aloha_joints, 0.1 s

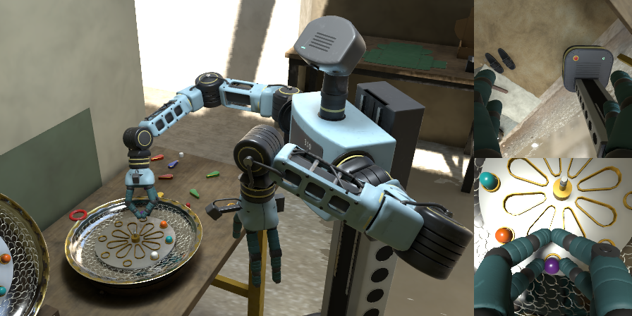R joints 91 51 -103 88 110 -59 40, 538 -178 98, 8 43 -90, 98 -18 0, 0, tips 19 -8 131, 19 5 131, -19 14 131, -19 -17 131. L joints 161 74 -131 117 118 -108 131, 352 324 335, 0 0 -100, 0 -100 0, 112, tips 19 66 131, 19 -66 131, -19 -66 131, -19 66 131. Torso joints 677. Base. Camera 567 944 919, -24 -83 -50, -96 27 1
[2.816, 1.290, -2.286, 2.050, 2.067, -1.878, 2.292, 1.00, 0.019, 0.066, 0.131, 0.019, -0.066, 0.131, -0.019, -0.066, 0.131, -0.019, 0.066, 0.131, 1.580, 0.889, -1.791, 1.544, 1.928, -1.036, 0.706, 0.00, 0.019, -0.008, 0.131, 0.019, 0.005, 0.131, -0.019, 0.014, 0.131, -0.019, -0.017, 0.131, 0.677, 0.000, 0.000, 0.000]

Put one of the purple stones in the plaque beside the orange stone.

[2.815, 1.290, -2.286, 2.050, 2.067, -1.878, 2.292, 1.00, 0.019, 0.066, 0.131, 0.019, -0.066, 0.131, -0.019, -0.066, 0.131, -0.019, 0.066, 0.131, 1.564, 0.883, -1.793, 1.530, 1.926, -1.024, 0.695, 0.00, 0.019, -0.005, 0.129, 0.019, 0.002, 0.129, -0.019, 0.008, 0.129, -0.019, -0.012, 0.129, 0.677, 0.000, 0.000, 0.000]
